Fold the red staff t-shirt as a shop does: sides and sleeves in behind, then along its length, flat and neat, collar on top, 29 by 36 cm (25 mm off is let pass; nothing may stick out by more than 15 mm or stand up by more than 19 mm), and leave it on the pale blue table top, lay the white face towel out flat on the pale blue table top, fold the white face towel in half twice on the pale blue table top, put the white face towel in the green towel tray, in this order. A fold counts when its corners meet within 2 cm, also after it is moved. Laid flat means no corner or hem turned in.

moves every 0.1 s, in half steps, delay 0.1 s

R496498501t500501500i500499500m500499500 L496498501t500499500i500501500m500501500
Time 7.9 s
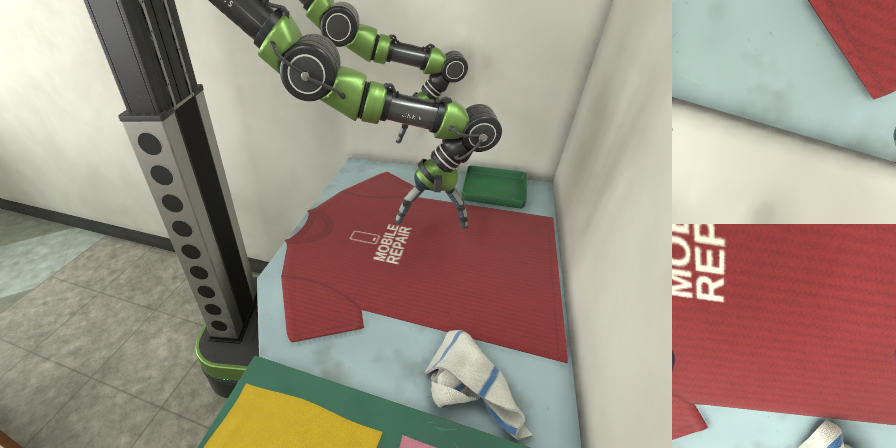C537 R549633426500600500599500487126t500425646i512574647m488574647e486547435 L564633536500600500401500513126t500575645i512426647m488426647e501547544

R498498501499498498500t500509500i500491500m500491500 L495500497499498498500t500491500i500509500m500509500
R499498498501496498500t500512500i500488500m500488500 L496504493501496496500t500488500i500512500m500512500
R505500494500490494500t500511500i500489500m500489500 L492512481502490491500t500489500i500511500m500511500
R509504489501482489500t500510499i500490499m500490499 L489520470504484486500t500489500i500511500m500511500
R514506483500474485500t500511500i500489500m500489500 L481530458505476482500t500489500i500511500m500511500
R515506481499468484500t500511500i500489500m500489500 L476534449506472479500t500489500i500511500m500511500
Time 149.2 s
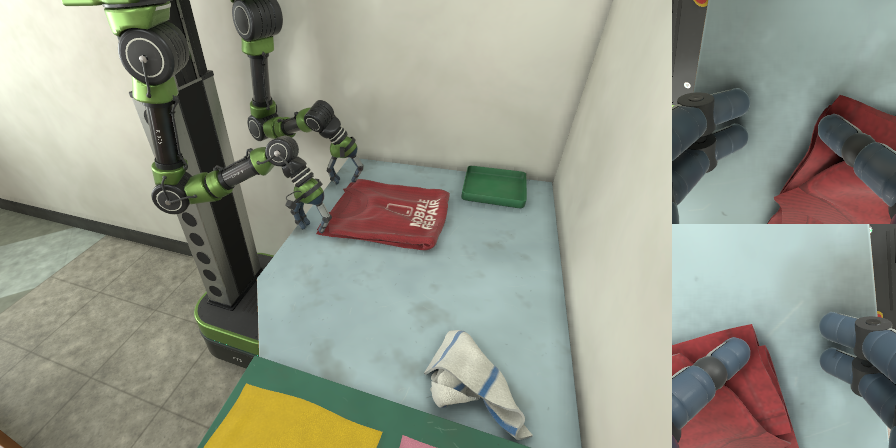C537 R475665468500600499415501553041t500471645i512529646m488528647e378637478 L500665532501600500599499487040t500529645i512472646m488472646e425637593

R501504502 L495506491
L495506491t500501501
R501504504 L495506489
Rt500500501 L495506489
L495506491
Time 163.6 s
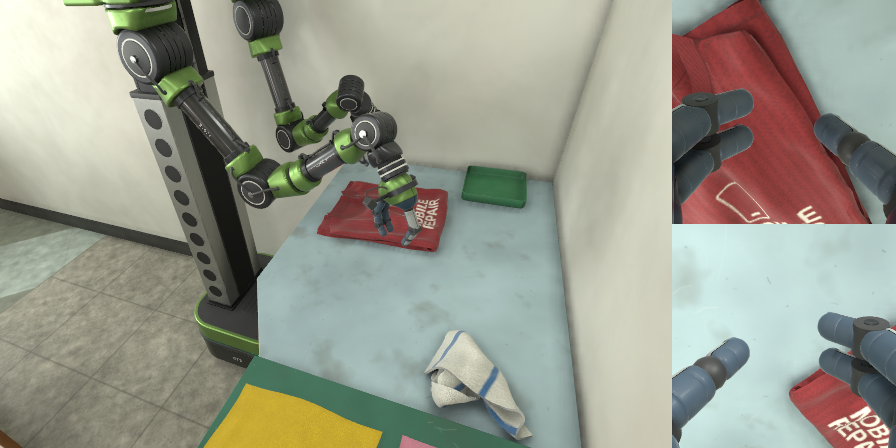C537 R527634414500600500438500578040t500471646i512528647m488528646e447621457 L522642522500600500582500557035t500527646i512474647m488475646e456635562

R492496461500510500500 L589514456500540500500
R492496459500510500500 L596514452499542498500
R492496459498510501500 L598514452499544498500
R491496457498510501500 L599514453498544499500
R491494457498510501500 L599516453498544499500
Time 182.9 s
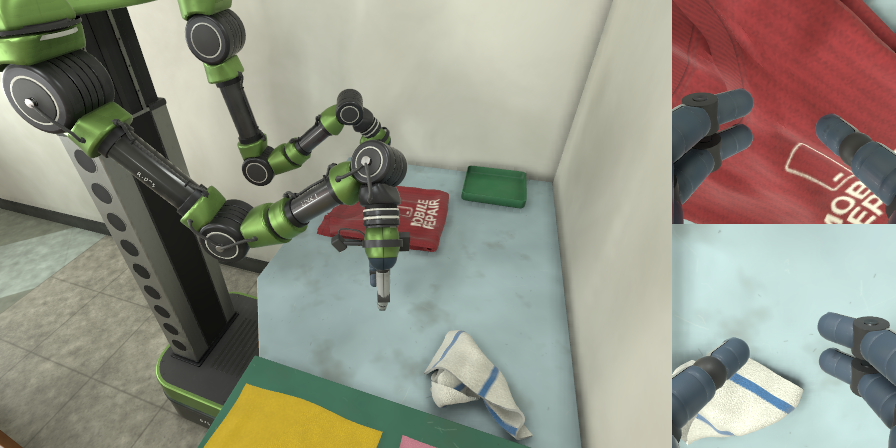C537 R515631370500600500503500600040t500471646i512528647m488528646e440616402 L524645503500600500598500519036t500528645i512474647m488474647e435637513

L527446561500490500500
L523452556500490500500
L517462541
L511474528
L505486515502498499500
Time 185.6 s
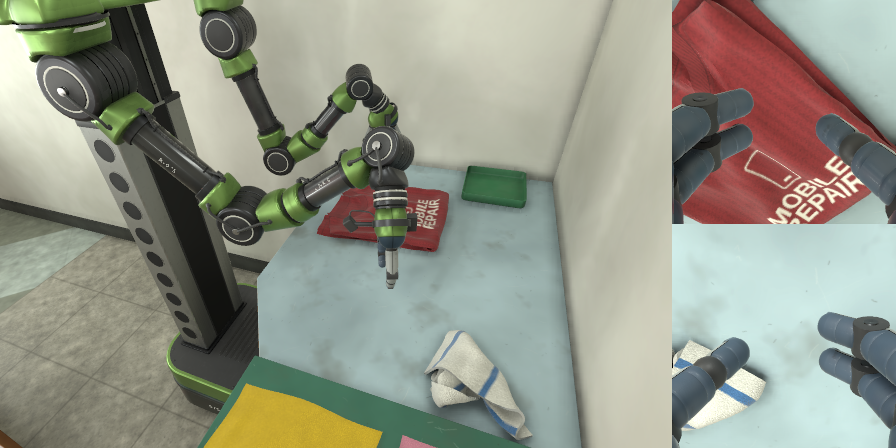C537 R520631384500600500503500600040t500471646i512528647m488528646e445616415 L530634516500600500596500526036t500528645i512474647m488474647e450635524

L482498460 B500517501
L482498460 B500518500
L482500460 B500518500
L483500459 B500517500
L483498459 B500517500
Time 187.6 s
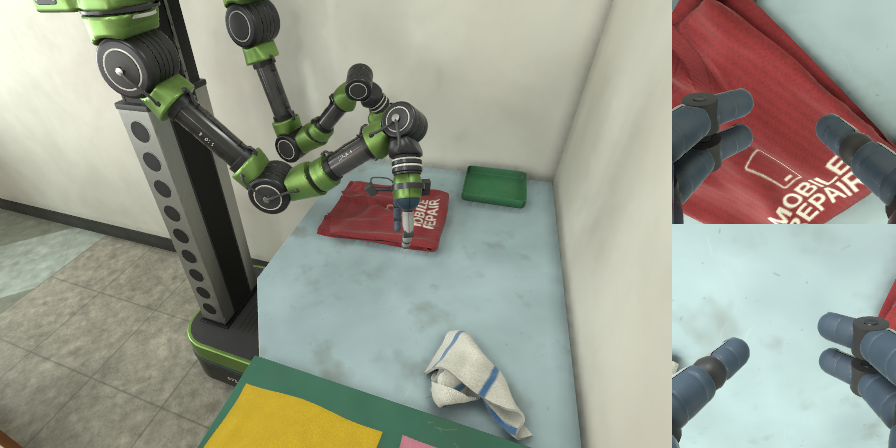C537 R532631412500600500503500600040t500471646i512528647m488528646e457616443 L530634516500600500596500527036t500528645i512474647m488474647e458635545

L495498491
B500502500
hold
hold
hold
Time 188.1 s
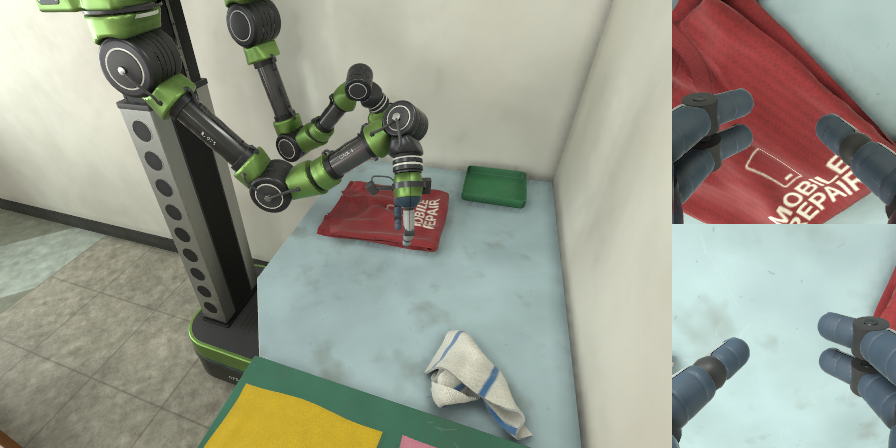C537 R532631413500600500502500600040t500471646i512528647m488528646e457616445 L530634516500600500596500527036t500528645i512474647m488474647e458635546

R500500508500496500500 L494500502
R505502517500492500500 L490502503500502500500
R512506538500484500500 L483506505500504500500
R519510555500478500500 L478510509500506500500
R524516574500470500500 L470514511500508500500
R530518587500464500500 L464518513500508500500
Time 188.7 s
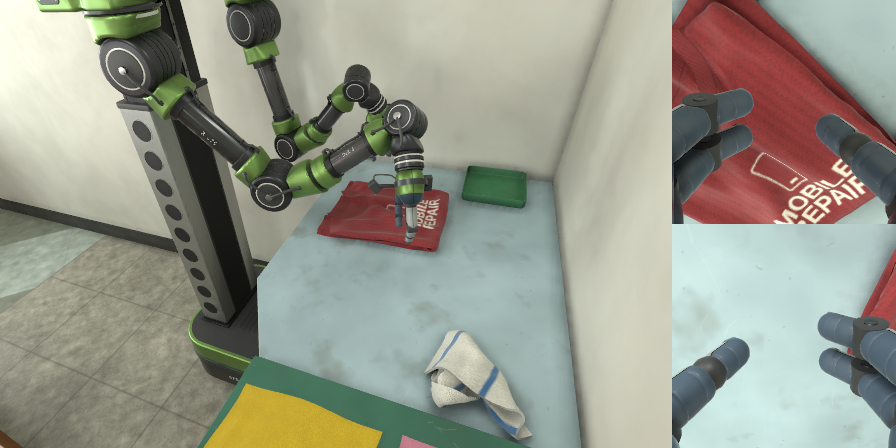C537 R534632418500600500495500600040t500471646i512528647m488528646e457616447 L528635516500600500597500525036t500528645i512474647m488474647e456636547

R535520594500460500500 L460520514500510500500
R535520594500458500500 L460520514500510500500
R535520594500460500500 L460520514500510500500
R535520594501460498500 L462520513500510500500
R535520594501460498500 L460520514500510500500
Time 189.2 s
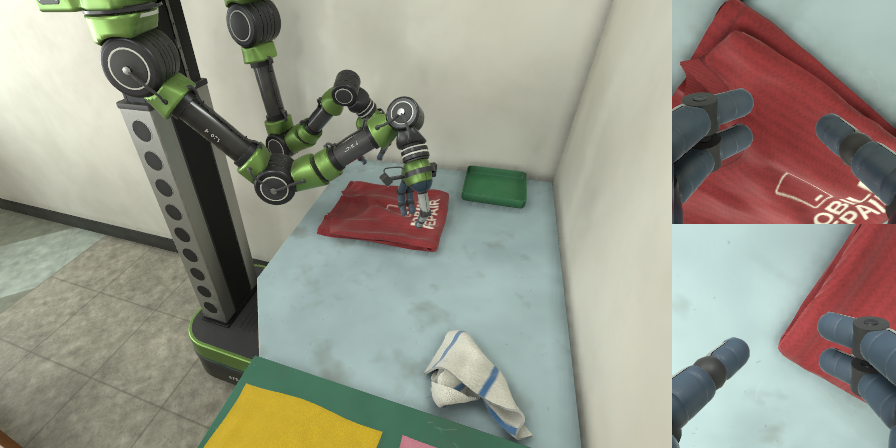C537 R541637436499600500468500595040t500471646i512528647m488528646e457617455 L520639519500600500598500518036t500528645i512474647m488474647e447638553

R533520595501460498500 L460520514500510500500
R533518595500460500500 L460520512500510500500
R533520595500460500500 L460520512500510500500
R535520594500460500500 L460520514500510500500
R535520594502458499500 L460520514500510500500
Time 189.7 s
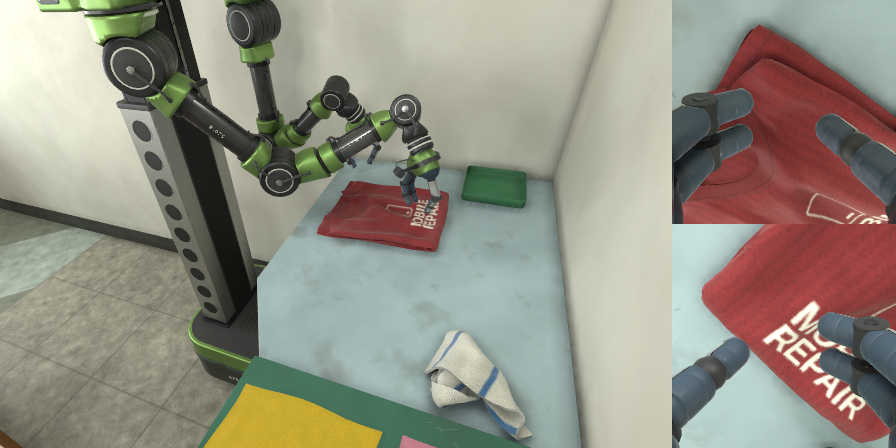C537 R549641456500600499442500581040t500471646i512528647m488528646e458616463 L513643522500600500599500511036t500528645i512474647m488474647e437638559

R535518594501458498500 L460520514500510500500
R535520594501460498500 L460522512500510500500
R535520594501460498500 L460522512500510500500
R535522594502460499500 L462524512500510500500
R532526593500460500500 L462526513500510500500
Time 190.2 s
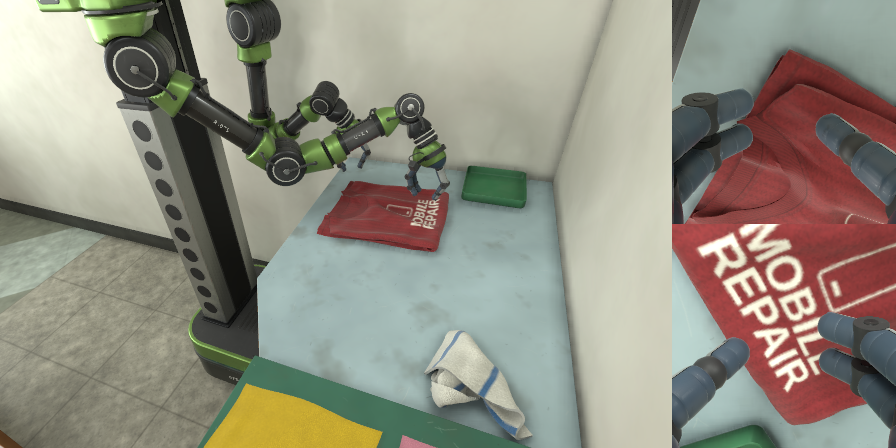C537 R557646476500600500421500561040t500471646i512528647m488528646e461612470 L505648525500600500600500504036t500528645i512474647m488474647e427637567

R532530591502462499500 L462532513500510500500
R526542572501468498500 L467548510500508500500
R517550549501478498500 L477560507
R508548525 L486556502
R503536510 L494542500
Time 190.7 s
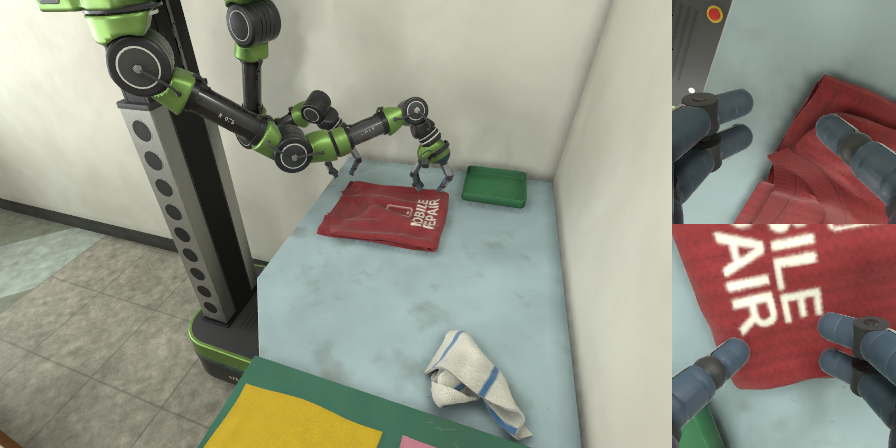C537 R564653493500600500408500539040t500471646i512528647m488528646e465607476 L498656528500600500600500498036t500528645i512474647m488474647e416635575

R501520502 L496524499
R498508499
hold
hold
R498498499500498500500
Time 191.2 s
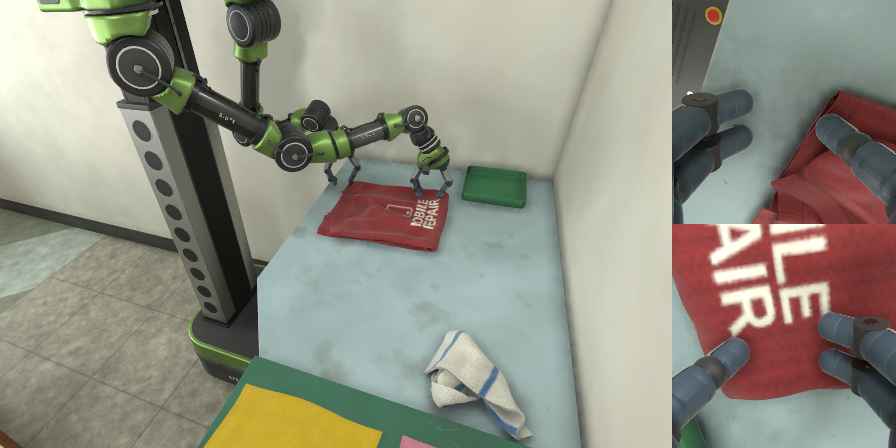C537 R564658494500600500407500537040t500471646i512528647m488528646e465607476 L497662528500600500600500497036t500528645i512474647m488474647e414633577

hold
hold
hold
R498500499 L499500498
R496502499 L499502498
R496506499 L499504498
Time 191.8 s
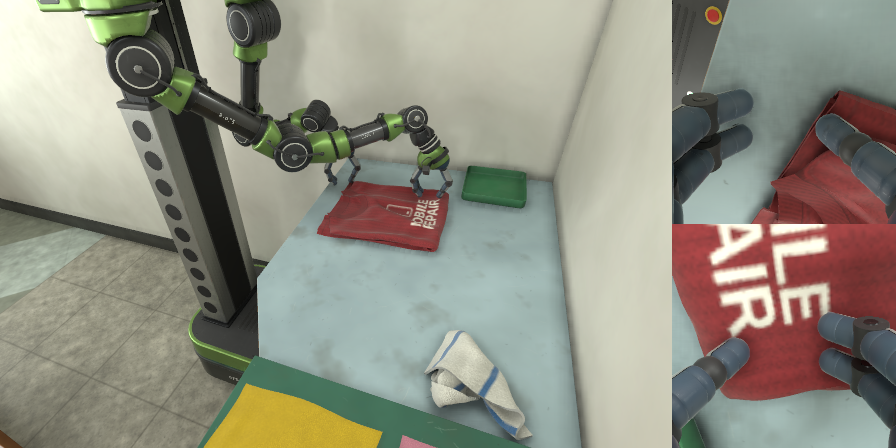C537 R564658494500600500407500537040t500471646i512528647m488528646e465607476 L497662528500600500600500497036t500528645i512474647m488474647e414633577

R494510500 L501506498
R494514502 L501508498
R494516502 L501510498
R494516502 L501512498
R494514500 L501510498
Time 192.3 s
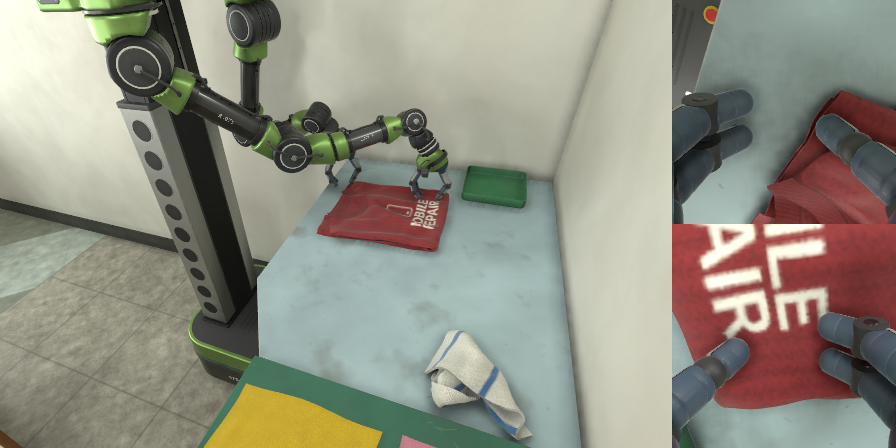C537 R564661495500600500407500537040t500471646i512528647m488528646e464607476 L498664527500600500600500497036t500528645i512474647m488474647e414634577

R496510499 L501508498
R496508499 Lt500500501
Ri500501500 L499506498t500501501
hold
R499502498t500500499
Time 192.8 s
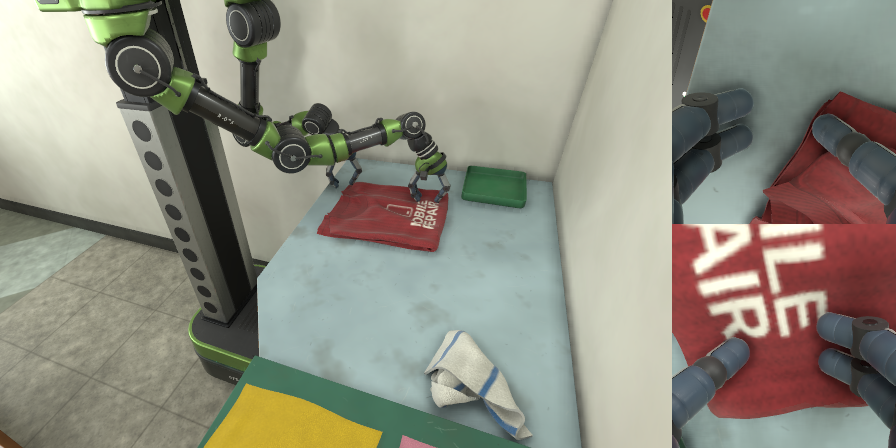C537 R563663495500600500407500537040t500471646i512527646m488527646e464608476 L499665527501600500600499498034t500525645i512474647m488474647e414634576

L498506499t500503501
R503502497m500501501
R505502496 Lt500504502
R507500496i500502501
R508500493
R508502493t500500501 Lt500505501
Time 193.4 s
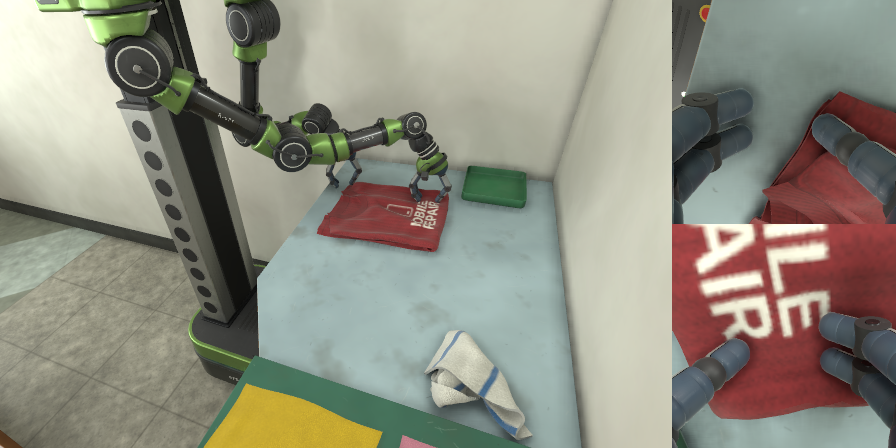C537 R564663495500600500407500537041t500471645i512529647m488529647e465607476 L499665527501600500600499498034t500525645i512474647m488474647e414634576

R508502493i500499500 Lt500505501
R507502496
R507502496m500498500 Lt500506501
R507502496i500498499
hold
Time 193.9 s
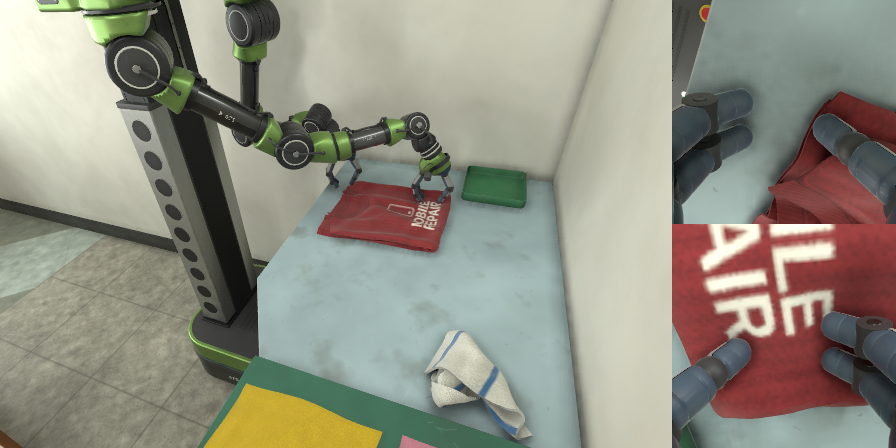C537 R566663494500600500407500537041t500472645i512530647m488529647e467605476 L499665527501600500600499498035t500526645i512474647m488474647e414634576

R503502497t500498500i500498499m500498499
Rm500497499
Ri500498500 Lt500505502
hold
hold
Rt500499501
hold
Ri500498500
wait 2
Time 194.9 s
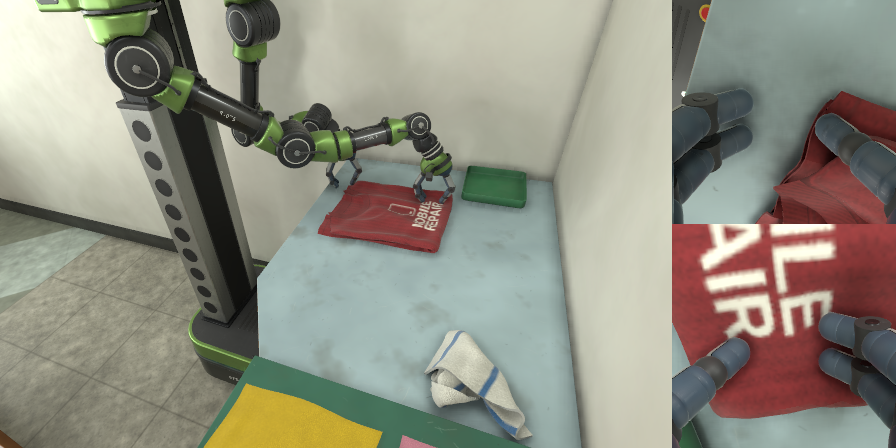C537 R567663493500600500407500537040t500471645i512528647m488528646e467604476 L499664527501600500600499498036t500527646i512474647m488474647e414634576

Rm500499500 Lt500504501
hold
hold
Rt500498499
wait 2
Rt500499500
hold
Rt500502500i500497500m500498500
Rt500507499i500494499m500494499
Rt500511497i500490498m500491498
Rt500508498i500492498
Rt500504500m500496500
Rt500500501i500499500 Lt500504501
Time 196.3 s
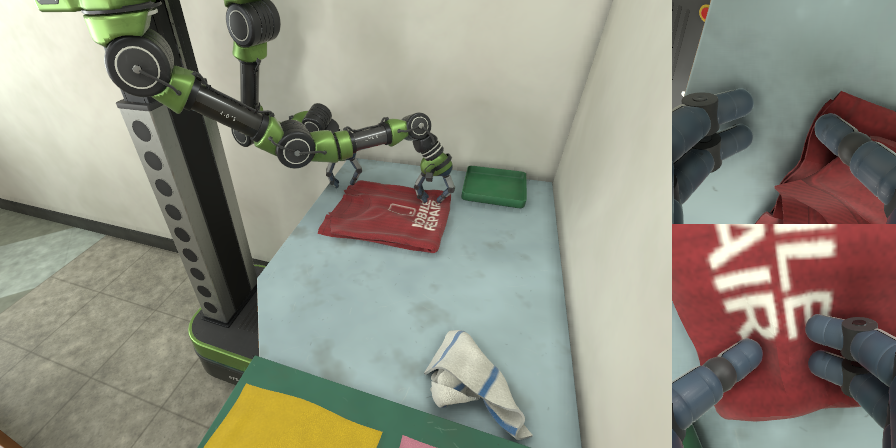C537 R567663493500600500407500537024t500479643i512520645m488521645e467604476 L499664527501600500600499498036t500527646i512474647m488474647e414634576

Rt500499501i500500501
Rt500499501
Rt500499501i500500501m500500501
Rt500498501i500501501
R499500498
R501500498t500499500
R503500497
R505500496
R507500496
R507500496t500499501
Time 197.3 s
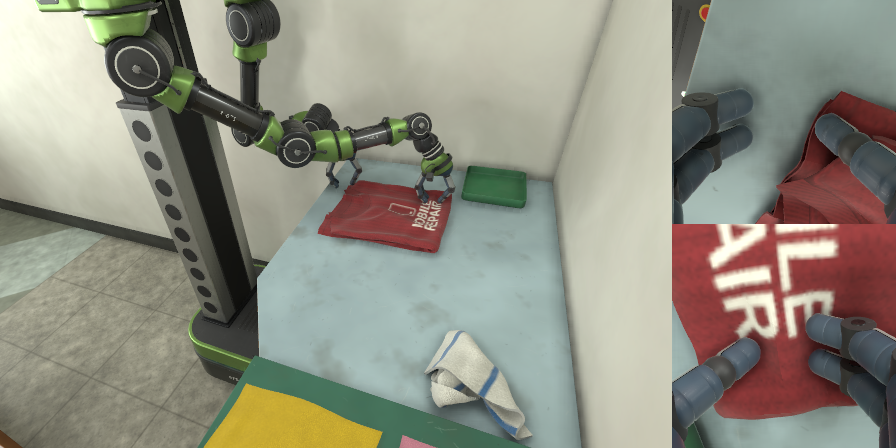C537 R567663493500600500407500537027t500477645i512521646m488522647e468604476 L499664527501600500600499498036t500527646i512474647m488474647e414634576

R507500496i500499500
hold
R503496497
R501494498
R501492498
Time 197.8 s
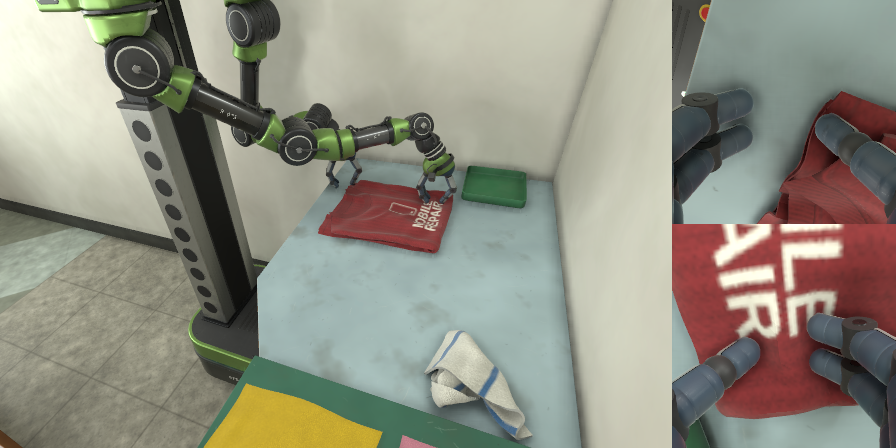C537 R568663493500600500407500537028t500477645i512522647m488522647e469602476 L499664527501600500600499498036t500527646i512474647m488474647e414634576

R501488498
R501486498
R502484499
R502486499i500499500m500499500
R500488500t500501500
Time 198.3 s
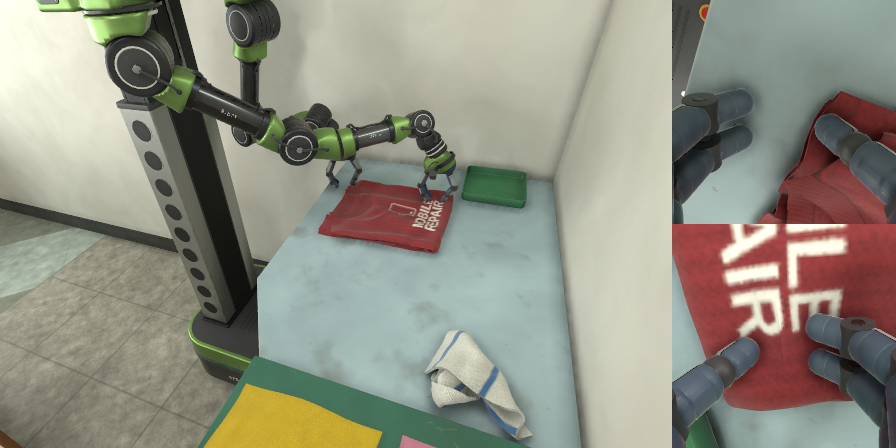C537 R569661492500600500407500537028t500477645i512521647m488521647e469602476 L499664527501600500600499498036t500527645i512474647m488474647e414634576

Rt500495500i500507500m500506500
Rt500494500m500507500
hold
hold
hold
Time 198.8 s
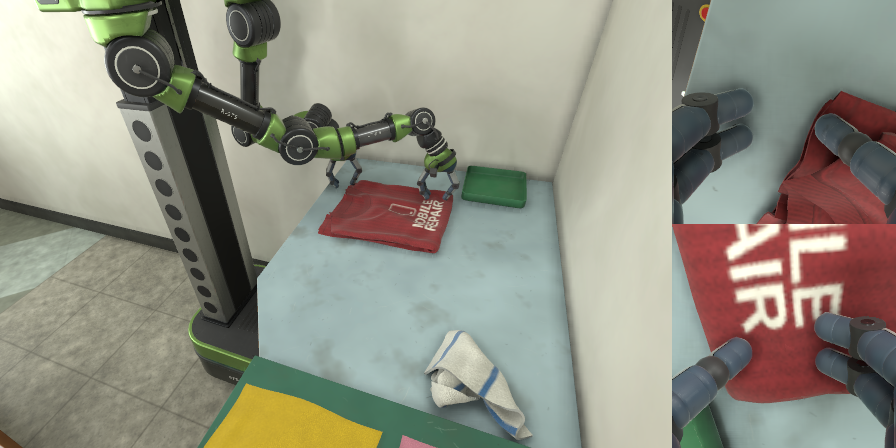C537 R569660492500600500407500537038t500472646i512527647m488527647e469602476 L499664527501600500600499498036t500527645i512474647m488474647e414634576

hold
R499492498 L496502501
R498484499 L496494501
R498468499 L498478501
R494456495500502500500 L500460500
R485446479500504500500 L508446498t500500499
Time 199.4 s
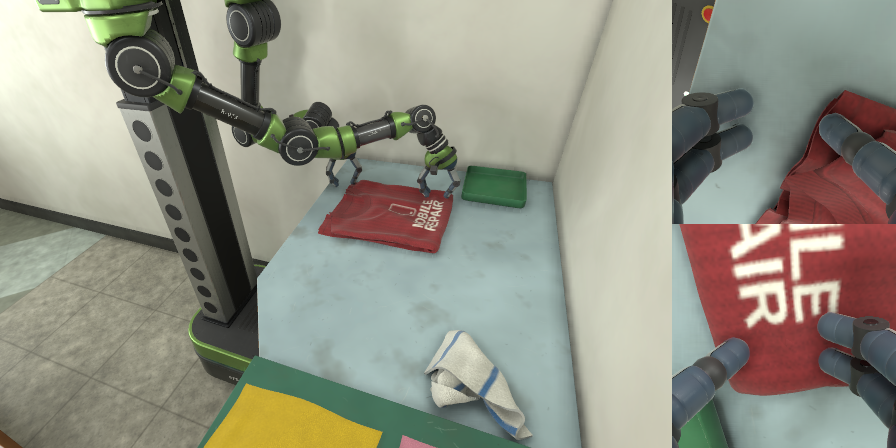C537 R569657492500600500407500537040t500471646i512528647m488528647e469602476 L499663527500600500600500497039t500530646i512474647m488474647e414634576

R471444459500508500500 L515442495500498500500t500497499
R458450436500512500500 L527446494500494500500
R447456420500514500500 L533452492500492500500
R442462411500516500500 L539458492500492500500
R439464408501516502500 L540462494500492500500t500499500
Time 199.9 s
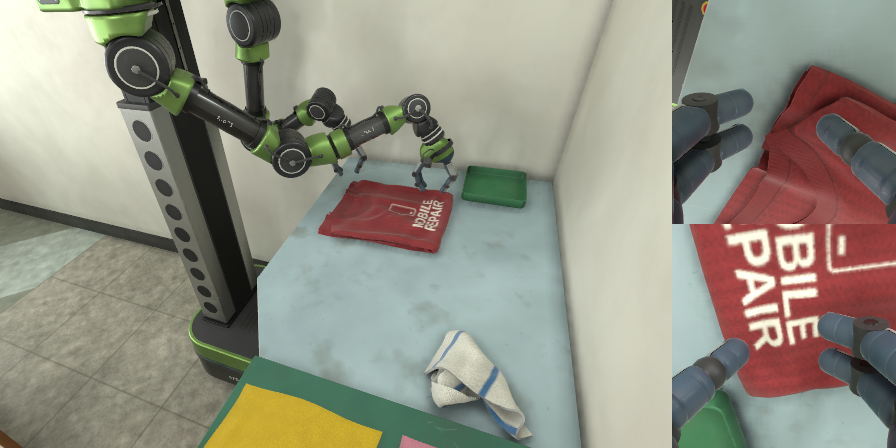C537 R562646482501600500410501543040t500471646i512528647m488528647e464608472 L504652526500600500600500501037t500528646i512474647m488474647e422636570

R439466408501516502500 L542462494500492500500
R439468408499516502500 L542464494500492500500
R439468410498518501500 L542464494500492500500
R439468410498518501500 L540464494502492499500
R439468408500518500500 L540464494502492499500
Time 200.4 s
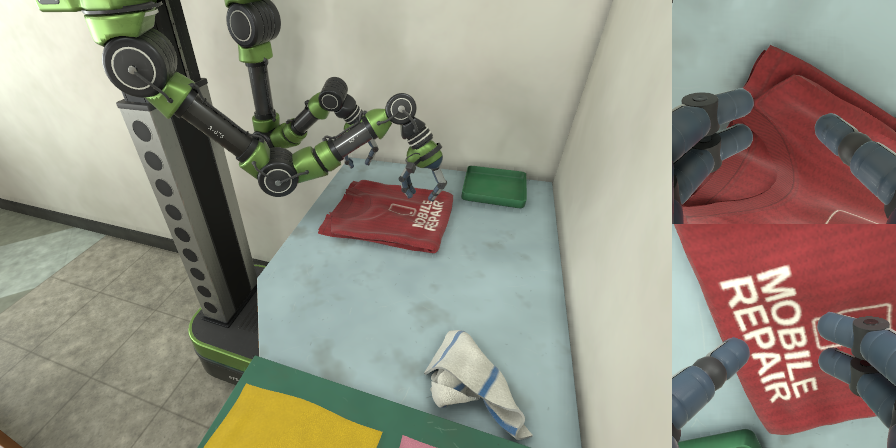C537 R550640463500600500416500554040t500471646i512528647m488528647e456617464 L513644525500600499600500506036t500527646i512474647m488474647e434638561

R441470407501516502500 L540464494502492499500
R442470413501516502500 L539466492500492500500
R447472420501514502500 L536468493500492500500
R454476432498512501500 L532474495500494500500
R462482445498510501500 L524478497499494498500
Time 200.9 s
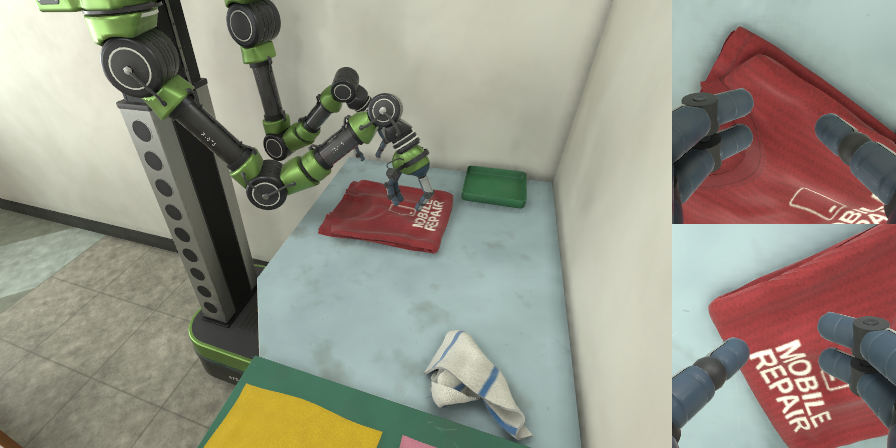C537 R538633445500600501422500563040t500471646i512528647m488528647e451622457 L521638524499600500599501512036t500527646i512474647m488474647e446638554

R474486462 L516484499
R482490474500506500500 L510490499
R490494486
hold
hold
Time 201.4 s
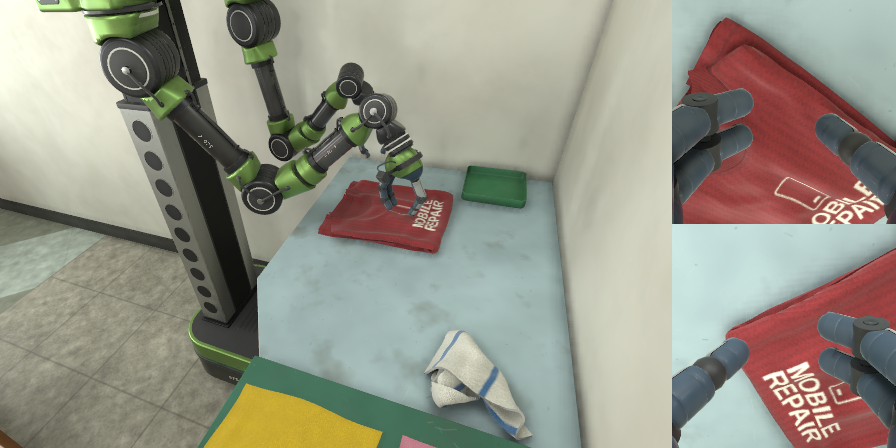C537 R534631438500600500425500567040t500471646i512528647m488528647e449623453 L525635523500600500599500514036t500527646i512474647m488474647e451637552

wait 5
L499500502
hold
hold
hold
hold
R495506506500496500500t500496500i500504500m500504500 L498498499
R493518512500494500500
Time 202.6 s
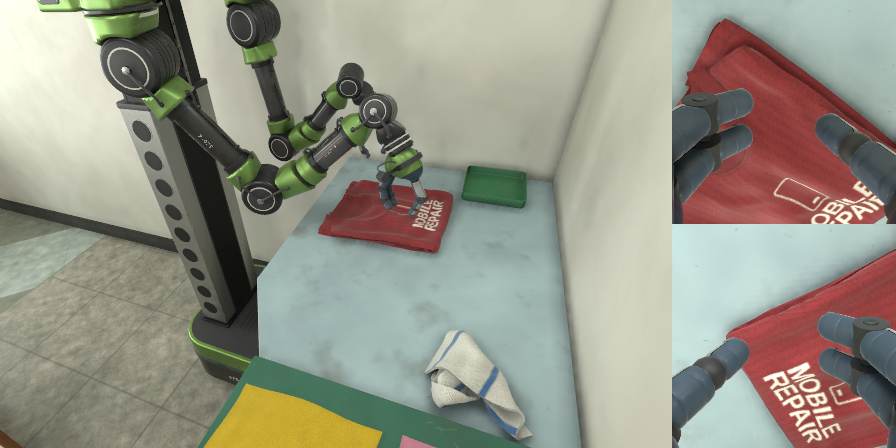C537 R534631438500600500426500567040t500471646i512528647m488528647e449623453 L525635524500600500599500514036t500527646i512474647m488474647e451637552

R489538524500488500500i500504500
R485558534500482500500
R482578545500476500500
R480590550500474500500
R482594543500476500500
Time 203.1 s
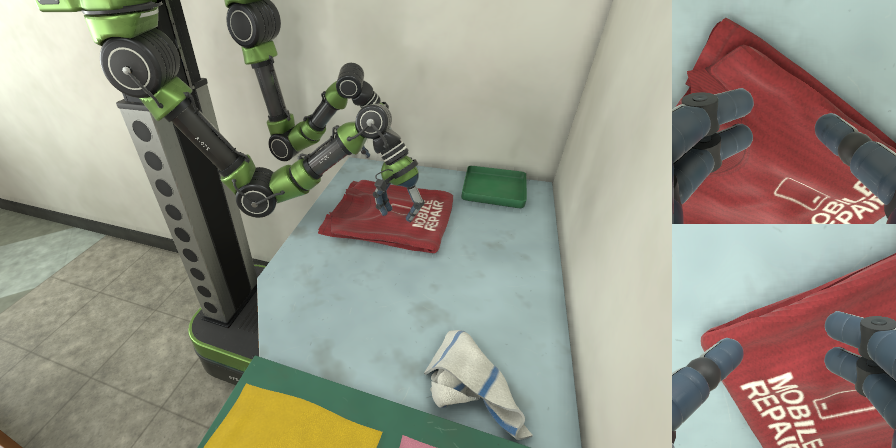C537 R532640443500600500420500559048t500467645i512532647m488531647e443627455 L525635524500600500599500514036t500527646i512474647m488474647e451637552

R486588531499482498500
R491568517
R494548508
R497528503
R498518501
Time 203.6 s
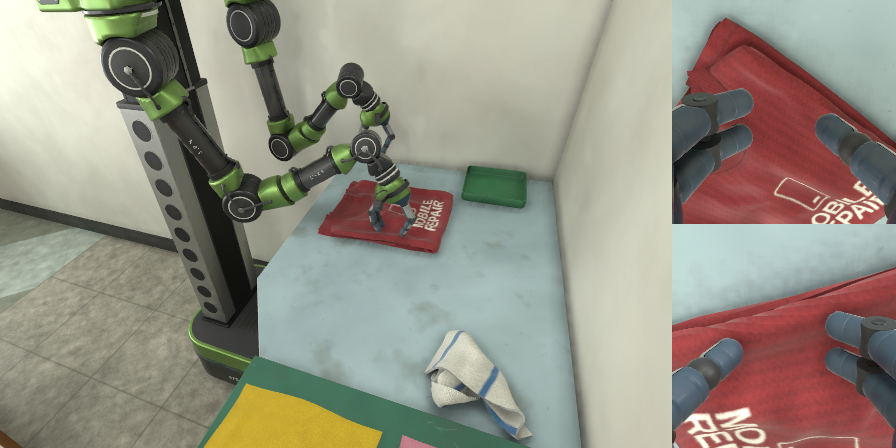C537 R529657449500600500413500550048t500467645i512532647m488532647e433631457 L525635524500600500599500514036t500527646i512474647m488474647e451637552

R498516501
R498518499
R498520499
R500518500
R500516500
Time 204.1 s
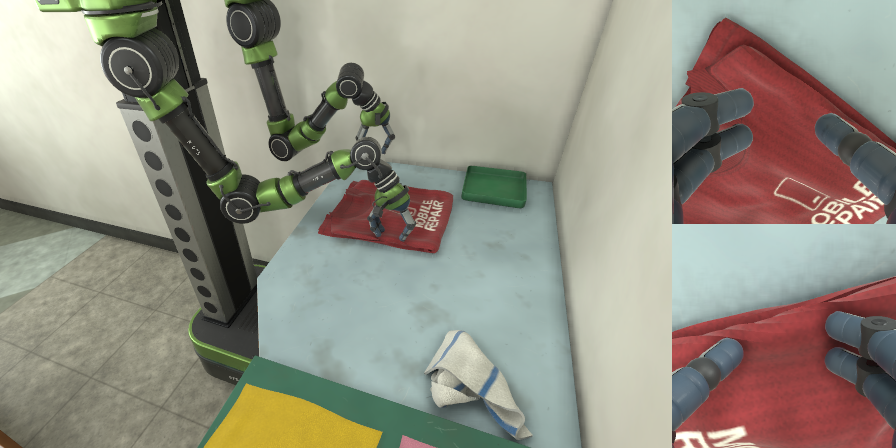C537 R529661449500600500413500550048t500467645i512532647m488532647e432632457 L525635524500600500599500514036t500527646i512474647m488474647e451637552

R498512501
R498510501
hold
Rm500501500
hold
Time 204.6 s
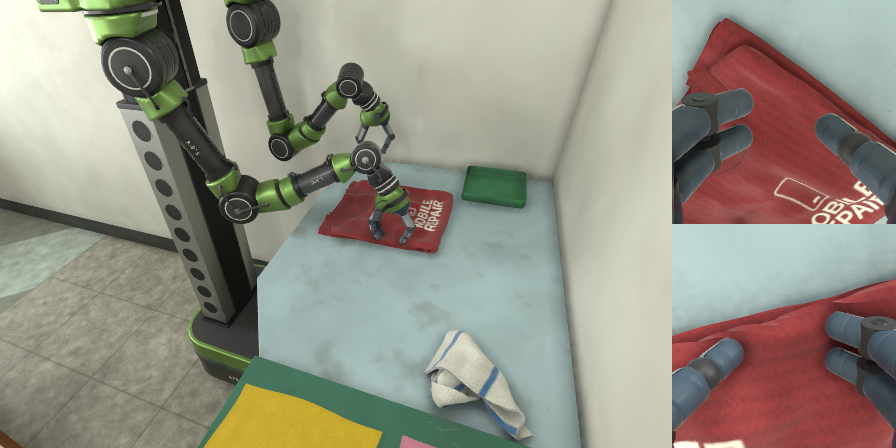C537 R530663449500600500413500550048t500467645i512532647m488531647e431632457 L525635524500600500599500514036t500527646i512474647m488474647e451637552

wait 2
R498496501t500499500m500501500 L498498501
R498488501
R498474501
R498458499m500501500
R497440490
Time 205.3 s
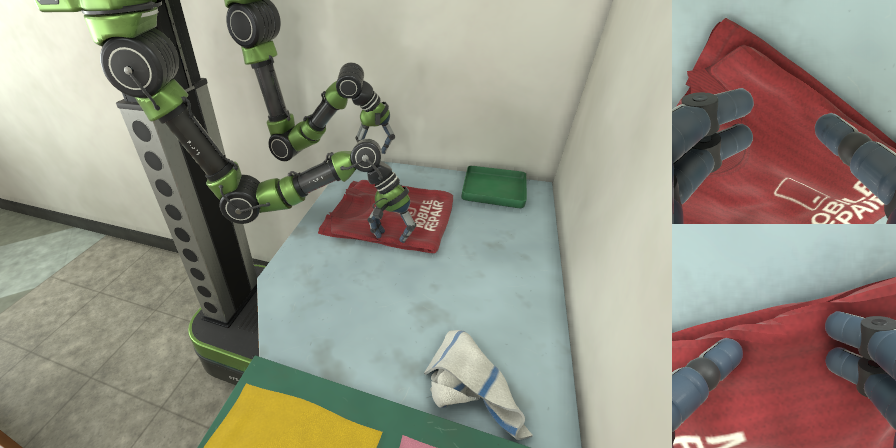C537 R530661449500600500413500550048t500467645i512532647m488532646e432632457 L525635524500600500599500514036t500527646i512474647m488474647e451637552

R496426478
R492420461
R490420445
R489426435
R489434435
